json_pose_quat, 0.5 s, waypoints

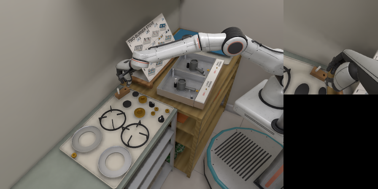R 666 582 122, 10 -1 -99, 99 5 10, 22, tips 21 44 177, 33 88 178, 9 88 178, -14 57 94, -31 56 85. Base. Camera -181 983 942, 61 -36 -71, -58 -81 -8
{"arm": {"position": [0.666, 0.582, 0.122], "rotation": [0.041, 0.689, 0.723, 0.032], "gripper": 0.022, "thumb": [0.021, 0.044, 0.177], "index": [0.033, 0.088, 0.178], "middle": [0.009, 0.088, 0.178], "ring": [-0.014, 0.057, 0.094], "little": [-0.031, 0.056, 0.085]}, "base": [0.000, 0.000, 0.000]}

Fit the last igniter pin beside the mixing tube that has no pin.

{"arm": {"position": [0.692, 0.629, 0.109], "rotation": [0.039, 0.644, 0.763, 0.045], "ring": [-0.014, 0.057, 0.093], "little": [-0.030, 0.056, 0.084]}}
